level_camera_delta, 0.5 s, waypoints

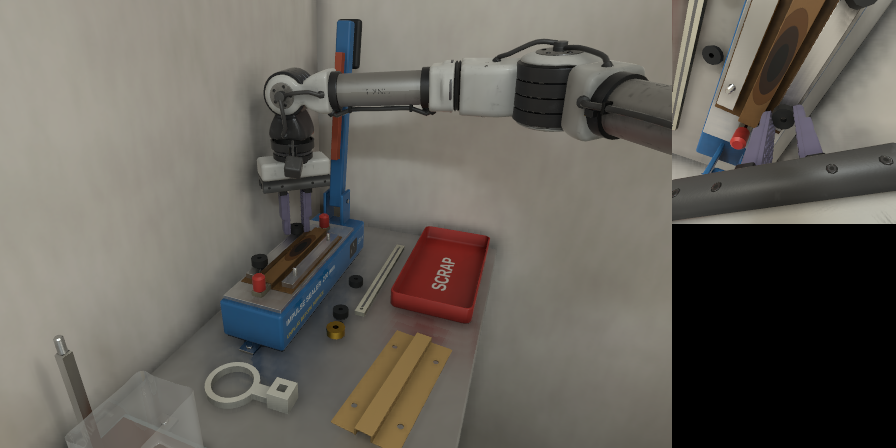R -69 332 695, 0 100 0, -95 0 -32, 22. Base. Camera 428, 0 43 90, 100 0 0

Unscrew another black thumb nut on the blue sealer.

R502500499500434500512 B500500500
